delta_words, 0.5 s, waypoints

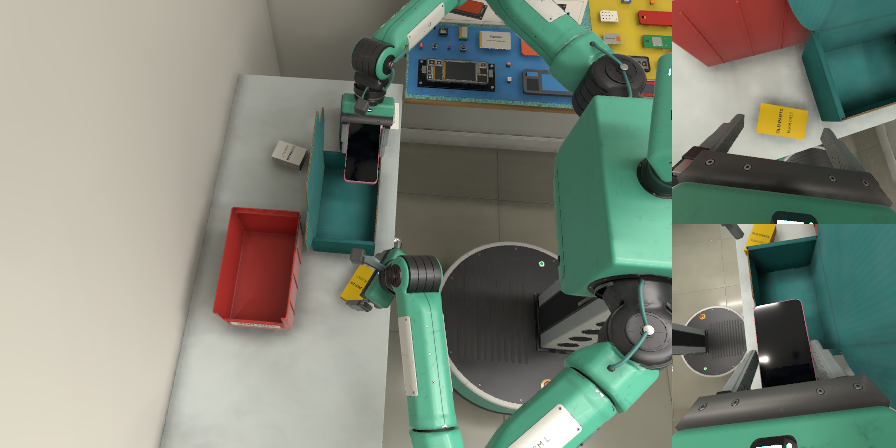R 35 1036 634, -9 87 -48, -99 -6 9, 75. L 38 1073 333, -38 90 23, 53 0 85, 110. Base. Camera 1151, -2 92 40, 100 3 0

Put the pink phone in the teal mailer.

R left 28 down 15 near 96 tipnear 4 cw 1 tipright 4 close 8 L near 1 B500500500
